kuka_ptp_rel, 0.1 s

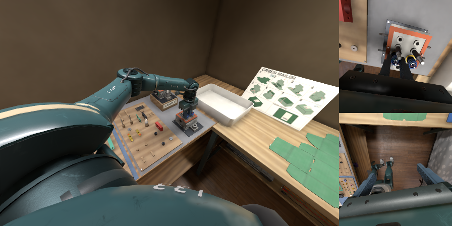R joints -13 132 40 98 -46 102 -148, 367 -310 493, 0 0 -100, 0 -100 0, 110. L joints 83 37 -101 65 -89 73 103, 570 284 90, 0 0 -100, 96 -26 0, 22. Torso joints 474. Base. Head 38 42. Camera 95 51 579, 58 46 -67, 62 -79 0

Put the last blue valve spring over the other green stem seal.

R: PTP_REL {A1 -0.05, A2 0.04, A3 0.00, A4 -0.04, A5 0.01, A6 -0.02, A7 -0.02}
L: PTP_REL {A1 -0.06, A2 -0.33, A3 0.06, A4 -0.60, A5 0.10, A6 0.05, A7 -0.28}
L: GRIP(18.1)
